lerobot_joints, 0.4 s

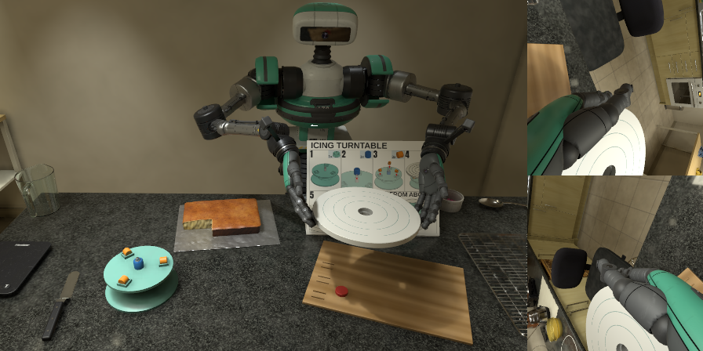R joints 75 41 -63 86 56 -43 148, 698 -100 314, 59 81 -4, 56 -44 -70, 26, tips 69 87 87, 31 123 115, 5 134 119, -20 127 114, -44 107 98. L joints 92 42 -89 78 85 -27 133, 706 97 310, 47 -88 -3, -62 -35 70, 28, tips 68 -87 86, 31 -126 114, 6 -134 119, -21 -126 113, -45 -107 99. Torso joints 349. Base. Camera 1497 -277 787, -88 4 -48, 5 100 0
{"right_j1.pos": 74.7, "right_j2.pos": 40.7, "right_j3.pos": -63.3, "right_j4.pos": 85.5, "right_j5.pos": 56.3, "right_j6.pos": -43.2, "right_j7.pos": 148.3, "right_grip.pos": 27, "right_thumb_x.pos": 68.5, "right_thumb_y.pos": 87.4, "right_thumb_z.pos": 86.8, "right_index_x.pos": 31.2, "right_index_y.pos": 123.3, "right_index_z.pos": 115.2, "right_middle_x.pos": 5.4, "right_middle_y.pos": 133.7, "right_middle_z.pos": 118.7, "right_ring_x.pos": -20.4, "right_ring_y.pos": 126.6, "right_ring_z.pos": 113.6, "right_little_x.pos": -44.4, "right_little_y.pos": 106.7, "right_little_z.pos": 98.4, "left_j1.pos": 92.2, "left_j2.pos": 41.8, "left_j3.pos": -89.3, "left_j4.pos": 77.7, "left_j5.pos": 85.4, "left_j6.pos": -27.2, "left_j7.pos": 132.5, "left_grip.pos": 29, "left_thumb_x.pos": 68.1, "left_thumb_y.pos": -87.4, "left_thumb_z.pos": 86.2, "left_index_x.pos": 31.3, "left_index_y.pos": -125.9, "left_index_z.pos": 113.5, "left_middle_x.pos": 5.7, "left_middle_y.pos": -134.4, "left_middle_z.pos": 119.0, "left_ring_x.pos": -20.6, "left_ring_y.pos": -126.5, "left_ring_z.pos": 113.4, "left_little_x.pos": -44.7, "left_little_y.pos": -106.9, "left_little_z.pos": 98.6, "t1.pos": 349.0, "forward.pos": 0.0, "left.pos": 0.0, "turn_left.pos": 0.0}

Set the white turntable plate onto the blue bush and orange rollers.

{"right_j1.pos": 74.7, "right_j2.pos": 40.8, "right_j3.pos": -63.3, "right_j4.pos": 85.8, "right_j5.pos": 56.1, "right_j6.pos": -43.3, "right_j7.pos": 148.6, "right_grip.pos": 27, "right_thumb_x.pos": 68.4, "right_thumb_y.pos": 87.4, "right_thumb_z.pos": 86.8, "right_index_x.pos": 31.9, "right_index_y.pos": 126.7, "right_index_z.pos": 112.6, "right_middle_x.pos": 5.4, "right_middle_y.pos": 133.9, "right_middle_z.pos": 118.6, "right_ring_x.pos": -20.1, "right_ring_y.pos": 125.4, "right_ring_z.pos": 114.0, "right_little_x.pos": -44.4, "right_little_y.pos": 103.7, "right_little_z.pos": 99.4, "left_j1.pos": 92.3, "left_j2.pos": 42.0, "left_j3.pos": -89.4, "left_j4.pos": 78.0, "left_j5.pos": 85.1, "left_j6.pos": -27.2, "left_j7.pos": 132.9, "left_grip.pos": 29, "left_thumb_x.pos": 68.3, "left_thumb_y.pos": -87.3, "left_thumb_z.pos": 86.1, "left_index_x.pos": 31.7, "left_index_y.pos": -128.2, "left_index_z.pos": 110.5, "left_middle_x.pos": 5.6, "left_middle_y.pos": -134.6, "left_middle_z.pos": 119.0, "left_ring_x.pos": -19.3, "left_ring_y.pos": -123.4, "left_ring_z.pos": 115.3, "left_little_x.pos": -45.0, "left_little_y.pos": -105.9, "left_little_z.pos": 98.3, "t1.pos": 349.1, "forward.pos": -0.6, "left.pos": -12.1, "turn_left.pos": 0.0}
